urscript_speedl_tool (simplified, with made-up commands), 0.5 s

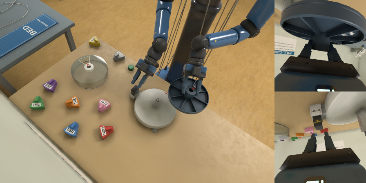R 47 773 516, -47 63 -62, 79 0 -61, 30. L 293 692 426, -13 57 -81, 99 1 -16, 51. Base. Camera 1677, 6 85 52, 100 -7 0

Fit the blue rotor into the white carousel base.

right: speedl(in_tool([0.000, 0.000, 0.000, 0.00, 0.00, 0.00]), a=5)
right: rq_move(175)
left: speedl(in_tool([0.000, 0.000, 0.000, 0.00, 0.00, 0.00]), a=5)
left: rq_move(143)
set_base([0.025, -0.140, 0.152])
